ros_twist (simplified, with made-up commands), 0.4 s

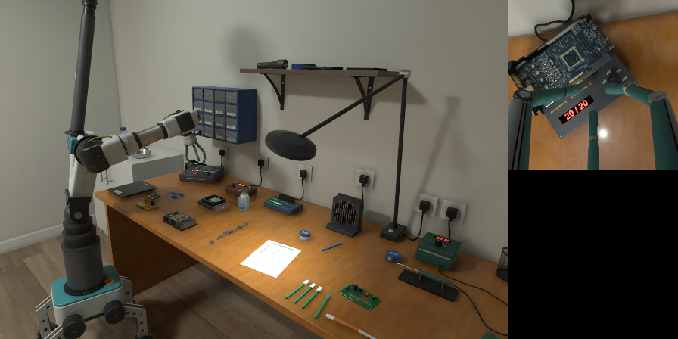R 702 176 878, 39 12 -91, -36 -89 -27, 44, tips 0 -28 200, 24 14 200, -25 15 199. Base. Camera -100 -1570 1415, 55 79 -29, 82 -57 2

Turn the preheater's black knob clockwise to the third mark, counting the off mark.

twist: {linear: {x: 0.013, y: -0.034, z: -0.001}, angular: {x: 0.24, y: 0.20, z: -0.61}}
gripper: {position: 0.042}
thumb: {thumb_x: 0.000, thumb_y: 0.000, thumb_z: 0.000}
index: {index_x: 0.001, index_y: -0.002, index_z: 0.000}
middle: {middle_x: 0.000, middle_y: 0.000, middle_z: 0.000}
cmd_vel: {linear: {x: 0.000, y: 0.000}, angular: {z: 0.000}}
